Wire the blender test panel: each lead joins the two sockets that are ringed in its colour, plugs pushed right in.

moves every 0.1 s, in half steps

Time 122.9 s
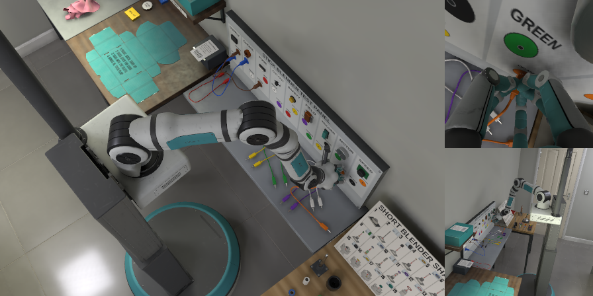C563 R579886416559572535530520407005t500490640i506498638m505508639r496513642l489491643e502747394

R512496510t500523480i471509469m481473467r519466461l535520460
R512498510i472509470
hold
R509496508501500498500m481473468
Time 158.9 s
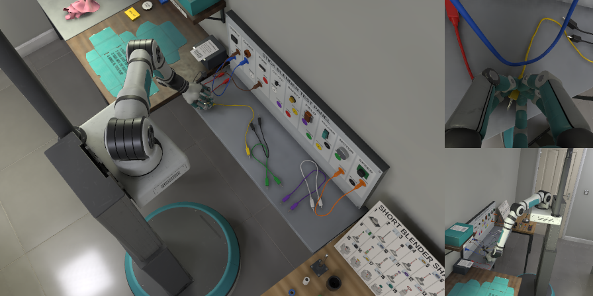C563 R454916521568573491466521408006t500490641i506498639m506508640r497513642l489491643e413779480

hold
hold
hold
R500496500
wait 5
Rt500510493i486505489m489486487r510480484l521512483
Rt500499500i499500499m498497497r502492494l507506494
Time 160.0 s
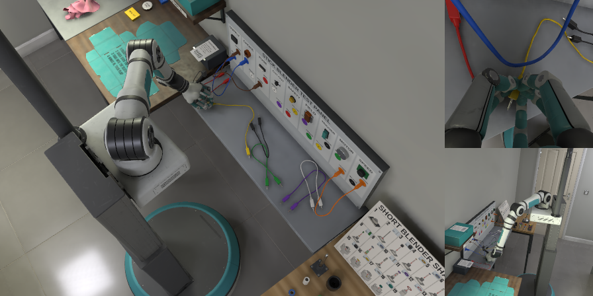C563 R454916521568573491466521408006t500490641i506498639m506508640r497513642l489491643e413779480

Rt500485505i516495506m508511505r491507502l490500502
Rt500481506i522493507m512516506r488512504l484498504
Rr487512505l483498504
Rt500492502m506509503r489508503l487500503
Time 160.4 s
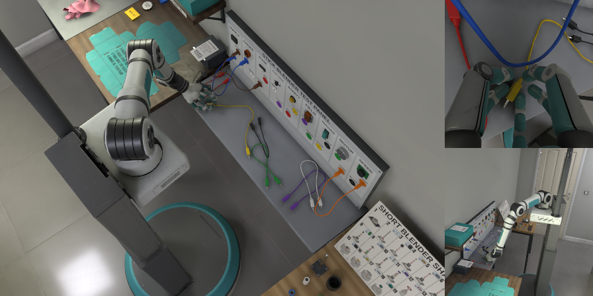C563 R454916521568573491466521408037t500473646i524492645m515520645r486523646l476490646e413779480

Rr495502501l494501501
Rr495501501l495501501
Rr496501501
Rr495501501l495501501
R500498497
Rl494502502
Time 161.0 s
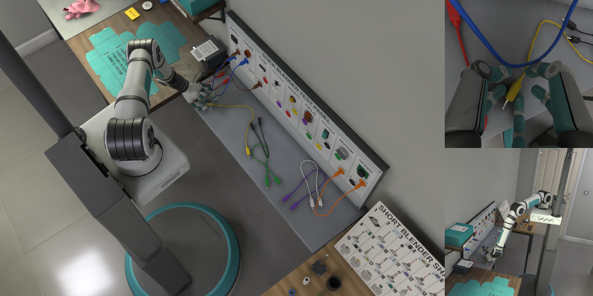C563 R454915521568573491466521408043t500470647i528490646m517524647r483524646l472490646e413779481

R498498496r495502502
R500498494
hold
R500498497
R500498497
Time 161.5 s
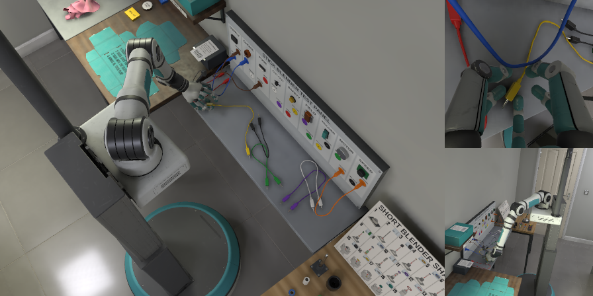C563 R454915521568573491466521409044t500470647i528490646m517524647r481524647l470492647e413778481

R501496496
R500490494r498502501
R498482496r499502500l498500500
R498474499r502500499l502499499
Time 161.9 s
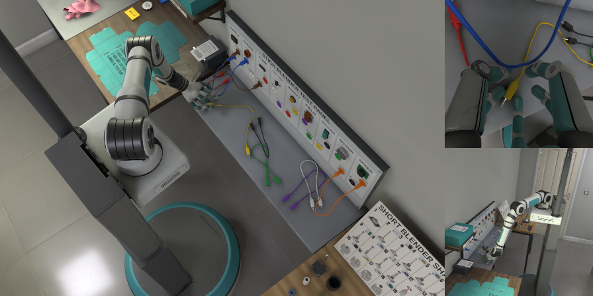C563 R454912521568573491466521408045t500470647i528490646m517524647r479526648l468492647e413776481

R501468498r503499499l503499499
R501474496
R500486497
Rl501500500
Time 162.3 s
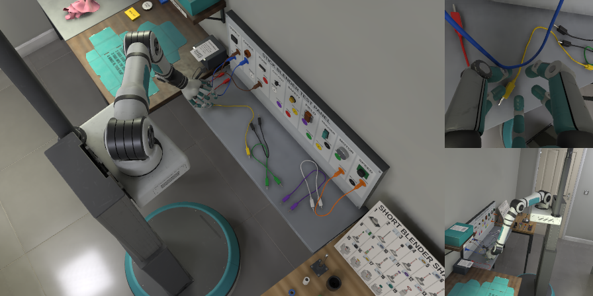C563 R454908521568573491466521408044t500470647i528490646m517524647r482525647l471491647e413771482

hold
hold
R501480496500494500500
R504458493500490497500
R503436490501484496500
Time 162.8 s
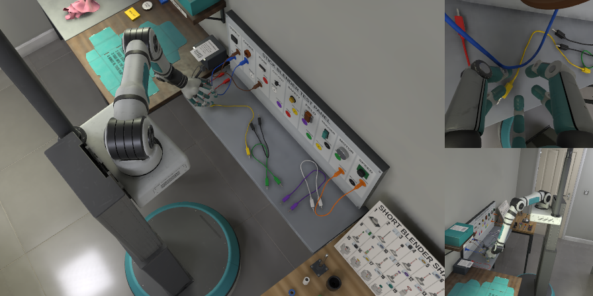C563 R455904521569572494469521407044t500470647i528490646m517524647r482525647l471491647e413766482

R506422487501480496500
R507406485501476496500
R507400485501474493500
R507396485501474493500
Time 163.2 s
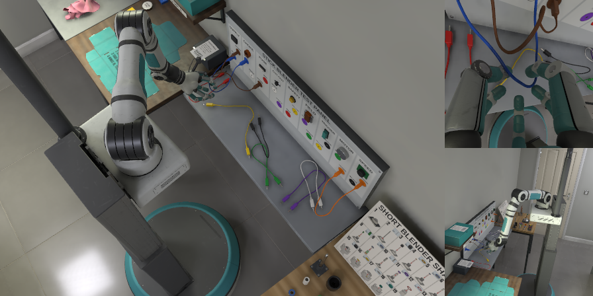C563 R456886519571570507487523404044t500470647i528490646m517524647r482525647l471491647e412745481

R509398484501474493500
R513406482500474494500
R520418480500474494500
R531436479501472496500
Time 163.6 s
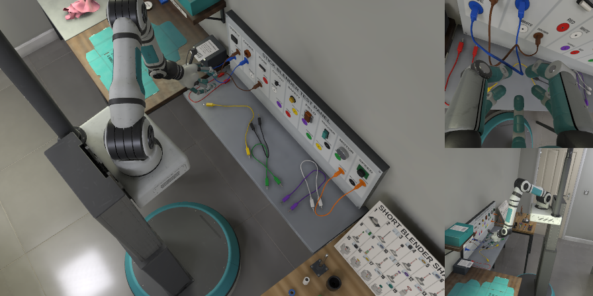C563 R459865516571567522508523403044t500470647i528490646m517524647r482525647l471491647e415725474

R541456477501468496500
R550478472500466497500
R555492468500466500500
R558498468500466500500
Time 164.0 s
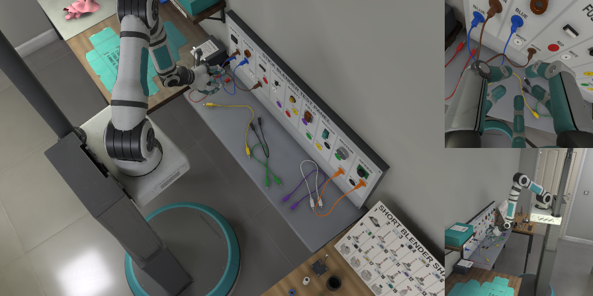C563 R467860512566566536528523407044t500470647i528490646m517524647r482525647l471491647e426718470

R560498469501464498500
R557498470501464498500
R554498470502464501500
R550498472502464501500
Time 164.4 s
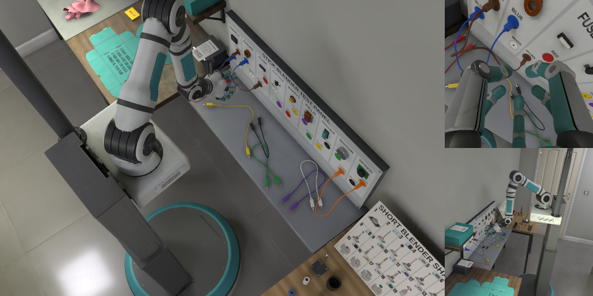C563 R481860506553566554554523419044t500470647i528490646m517524647r482525647l471491647e445717464

R550498472500464500500
R549500473500464500500
R549498473500464500500
R549502473500464500500
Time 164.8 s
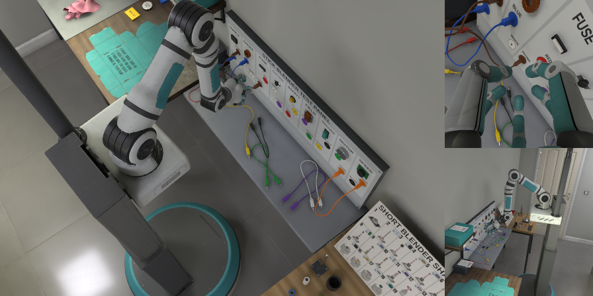C563 R492860500537566566573523436044t500470647i528490646m517524647r482525647l471491647e463717453

R547506475499464502500
R543522476496466502500
R536540478493468502500
R530564480490468502500
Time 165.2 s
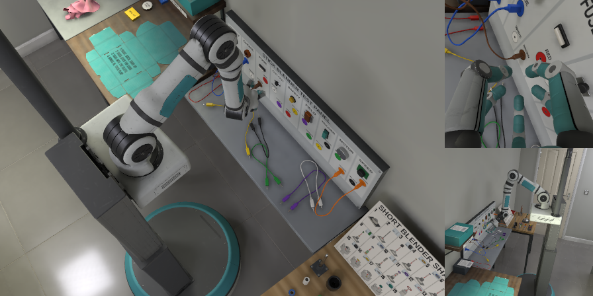C563 R501865496519568571587522456044t500470647i528490646m517524647r482525647l471491647e477722442

R525580482486468501500
R524590484483470501500
R522594487483472501500
R516592490486476501500
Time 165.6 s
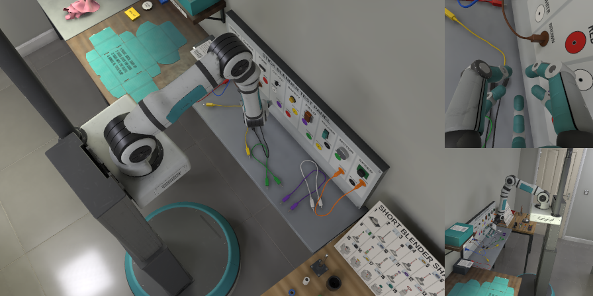C563 R506885493502576565595519474044t500470647i528490646m517524647r482525647l471491647e486737440

R512586495489482501500
R508576499492488501500
R503564503
R499546504498498499500
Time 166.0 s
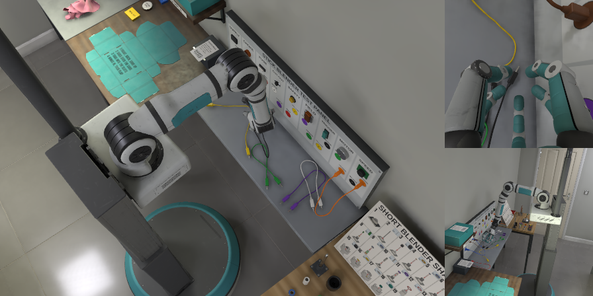C563 R508902492496580560597519482044t500470647i528490646m517524647r482525647l471491647e489753441

R498532506
R499514504500500500500
R498504499
hold
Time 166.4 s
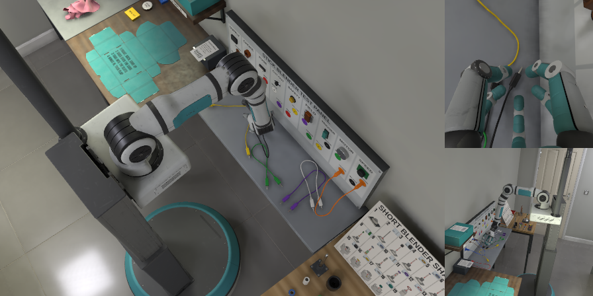C563 R508907494495580560597519483044t500470647i528490646m517524647r482525647l471491647e489758442

hold
R505508504497492500500
R509520508496482499500
R512528507494480498500
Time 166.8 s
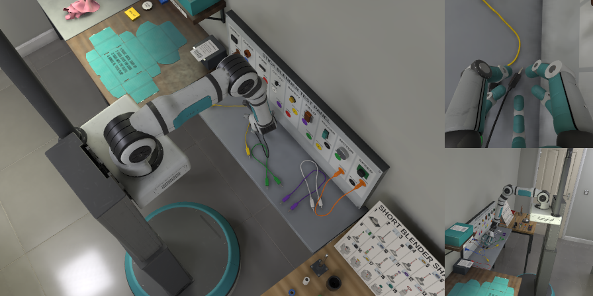C563 R508909495492581558598518489044t500470647i528490646m517524647r482525647l471491647e489761442

R510530506493482499500
R506526505
R502518501498496499500
R497510497
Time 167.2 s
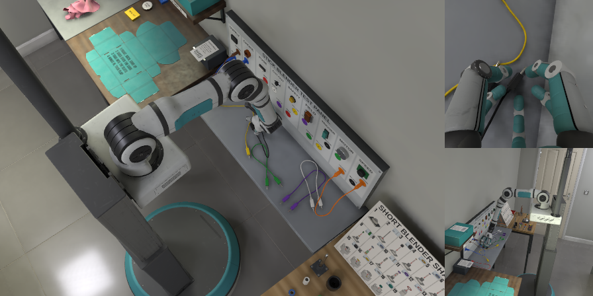C563 R510915496487583554598517496044t500470647i528490646m517524647r482525647l471491647e489767442

R494506498
R490502499
R487500503502500501500
R491498505504500501500
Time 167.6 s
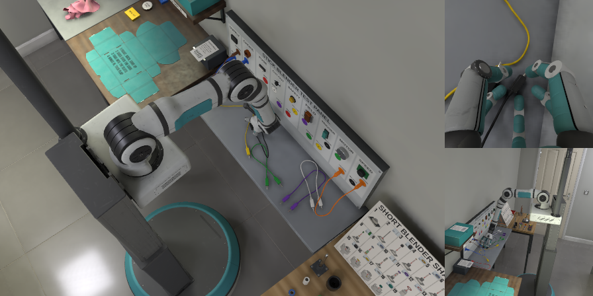C563 R508916496487583555598517497043t500470647i528490646m517524647r483525647l472491646e488768443

R496498507507500501500
R500500506507500501500r499500500
R503500503506500502500
hold
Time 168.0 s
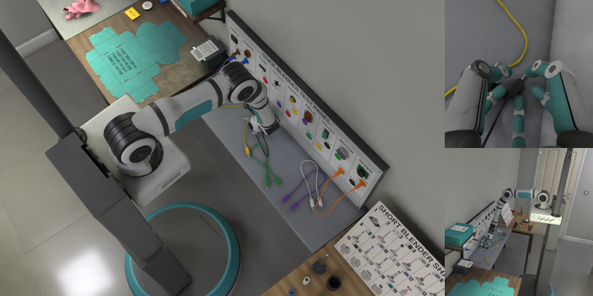C563 R508916497486580558598519497043t500470647i528490646m517524647r483524646l472491646e488769442

R500500500
hold
Rr499501501
Rt500502500i499500500m499499500r500500501l501500500
R500502500t500506500i496502500m497496500r502497500l504502500
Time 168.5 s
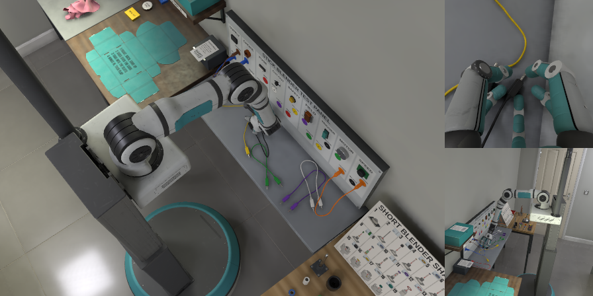C563 R508916498486580559598519497041t500471647i528491646m517524647r483523646l473491646e488770442

R500506500t500509500i493503500m495493500r504494500l508503500
Rt500505500i490503500r505492500l509503500
Rt500506500i496501501r502497501l504502501
Ri495501500m497496500r498501501l499500500
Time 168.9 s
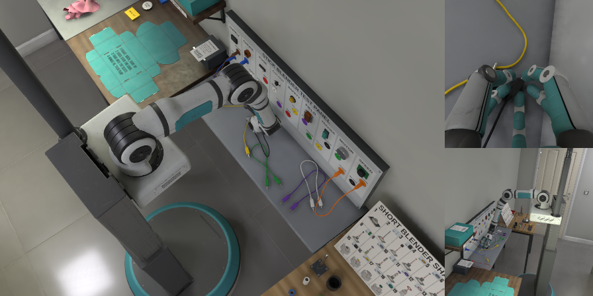C563 R508917498486580559598519497026t500479647i521493647m513517647r488518647l480492647e488771442

Rt500503498i497501498m497496498r501497498l504503498
Rt500509494i486505492m491488492r508487492l514506492
Rt500516490i478507485m486481485r514479485l524509485
Rt500519487i474509480m484478480r516474479l528512478
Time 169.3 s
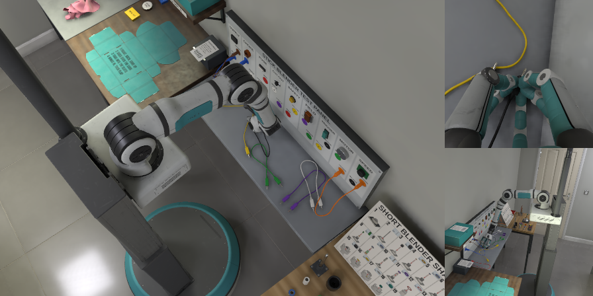C563 R508917498486580559598519497007t500489641i509497640m506508641r495514643l488491643e488771442

Rt500512492i483506487m489485486r511479484l522512483
Rt500513491i481506485m487483484r511477481l524514480
Rr511477481
hold
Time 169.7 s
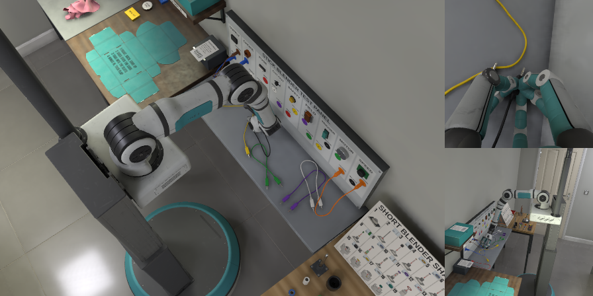C563 R508917498486580559598519497005t500491640i508497639m505507640r496513642l488491643e488771442

R498496499i482506486
R500488497
R501478493
R502464488
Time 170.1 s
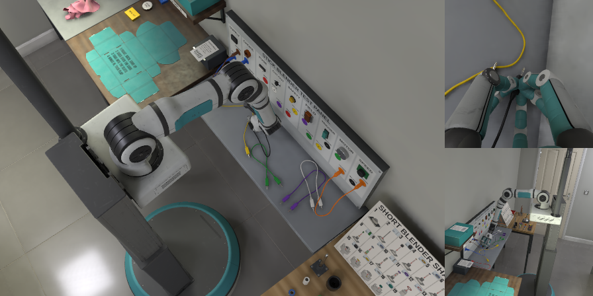C563 R508914497486580559598519497005t500491640i508497639m506507640r496513642l488491643e489768442

R502450486
R503432481
R504418477
R505408475503502500500
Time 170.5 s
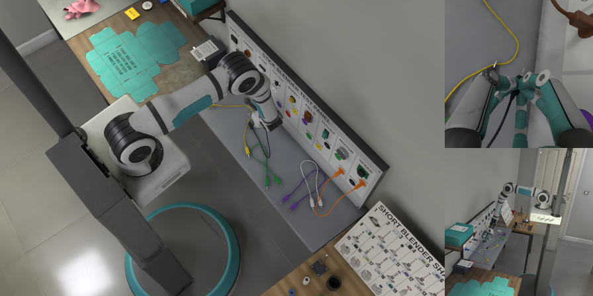C563 R510898493487580559598519497005t500491640i508497639m506507640r496513642l488491643e490754440

R504402477503506500500
R504396480504510501500
R504396483509512502500
R504396485512516502500
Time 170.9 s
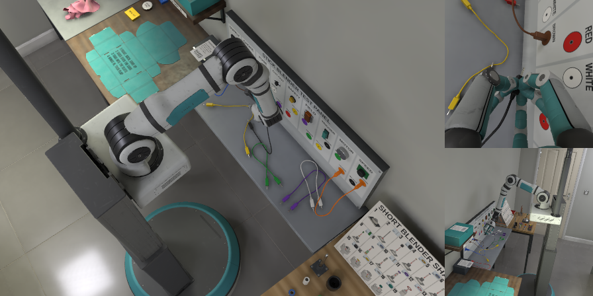C563 R511876489492577564598519490005t500491640i508497639m506507640r496513642l488491643e488734434

R505396488513518500500
R503396490513518500500
R503396487512518502500
R503396487512520502500
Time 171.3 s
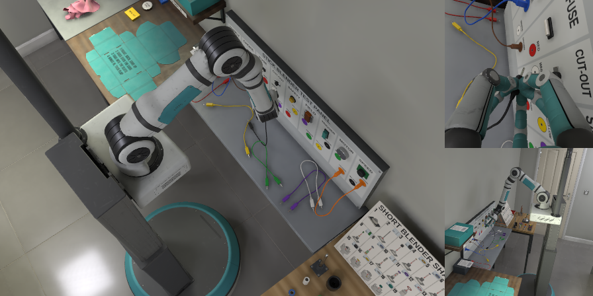C563 R512854487501571571595521478005t500491640i508497639m506507640r496513642l488491643e482716428

R505396488510520501500
R505396488510520501500
R507396488508522499500
R510398485506526500500
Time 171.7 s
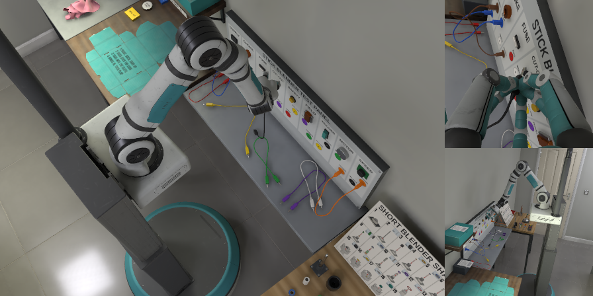C563 R514834485511567574591523466005t500491640i508497639m506507640r496513642l488491643e471699421

R513398482503528500500
R515398482502530501500
R517400480500530500500
R520412470500530500500
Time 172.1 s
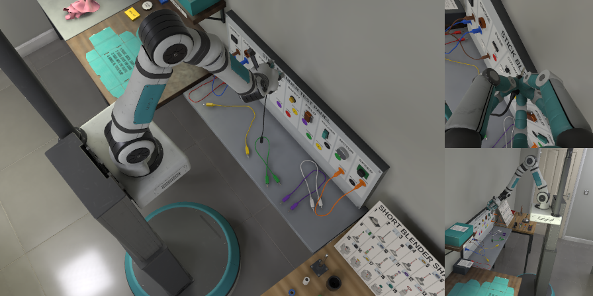C563 R518810481529566570580523444005t500491640i508498639m506507640r496513642l488491643e453684413

R525428458500532500500
R533452442500532500500
R541470427500532500500
R546482414500532500500
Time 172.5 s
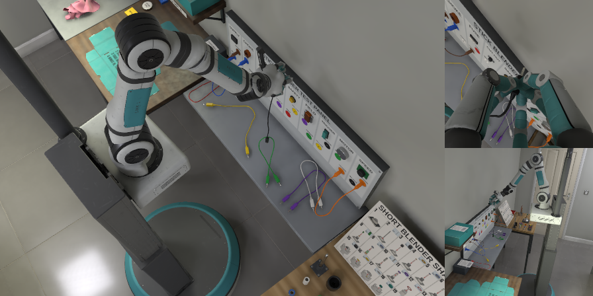C563 R525801470543566562566523429005t500491640i508498639m506507640r496513642l488491643e442678406

R548490409500532500500
R549494408500532500500
R549494408498532499500
R548498409498526499500
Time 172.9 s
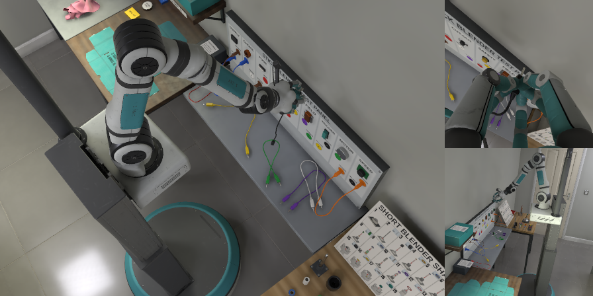C563 R537800448557566549546524414005t500491640i508498639m506507640r496513642l488491643e441677401

R548506409500520500500
R550514409500514500500
R550520409498508499500
R549524411
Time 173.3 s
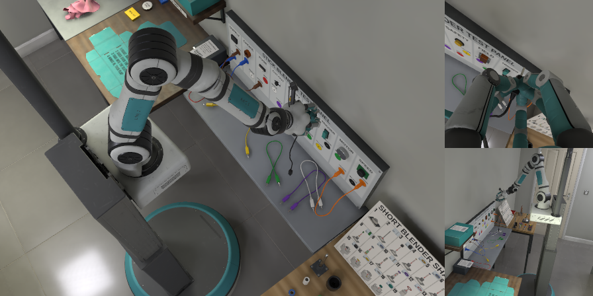C563 R548803428561566544539523411005t500491640i508498639m506507640r496513642l488491643e448680397

R548526412
R548526412
R546526411
R540528416
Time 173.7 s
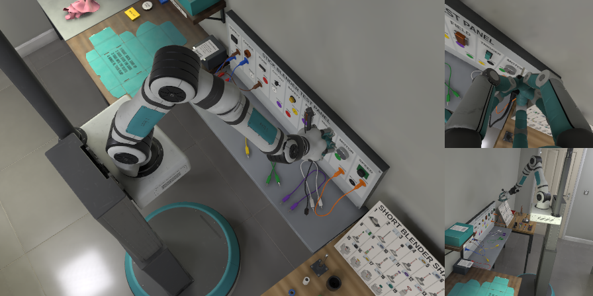C563 R558809412561566544539523411005t500491640i508498639m506507640r497513642l488491643e459685389

R529534422
R506544437
R483556452
R461566472
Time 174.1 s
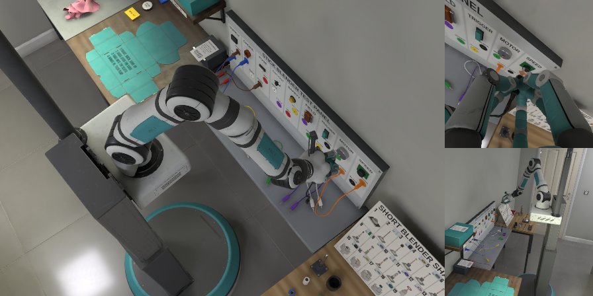C563 R559820397562566544539523411005t500491640i508498639m506507640r497513642l488491643e468692382

R447574489
R444578505500502500500
R446580517
R455580532502500501500
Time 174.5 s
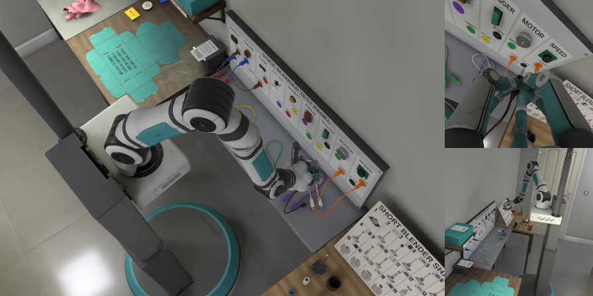C563 R548838398562566543538524411005t500491640i508498639m506507640r497513642l488491643e476699379

R465578541502500504500
R480568546505500509500
R494556550511500515500
R510544553515500520500
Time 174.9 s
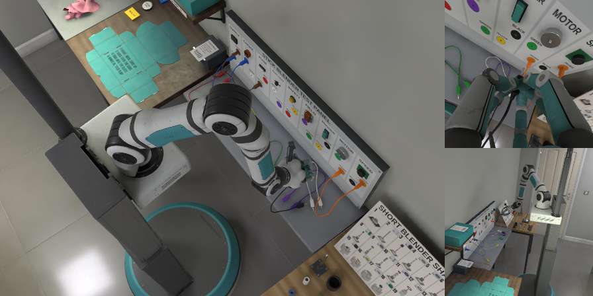C563 R545852409556568547536532412005t500491640i508498639m506507640r497513642l488491643e485710382

R523536553519500524500
R530532551521500525500
R531532550519500524500
R531534547513500519500
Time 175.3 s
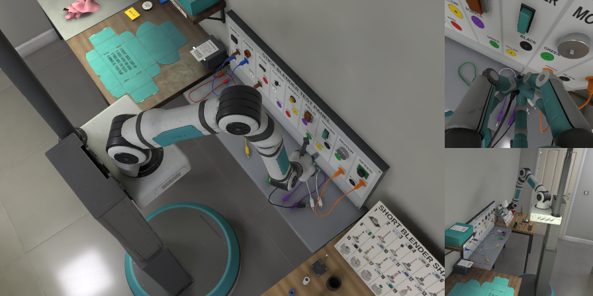C563 R552860421544570557528550418005t500491640i508498639m506507640r497513642l488491643e492718387

R530536546508500512500
R527536539505500507500
R523532532
R516526524
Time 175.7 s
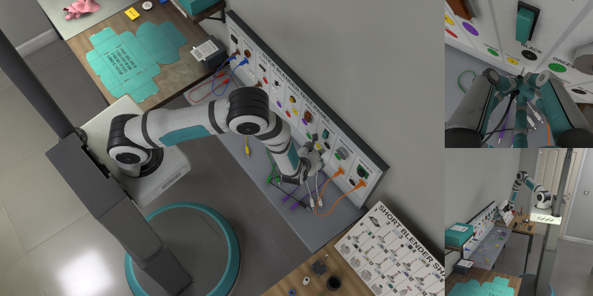C563 R557868429540570559526553419005t500491640i508498639m506507640r497513642l488491643e496728392

R511518517
R506508508
hold
hold
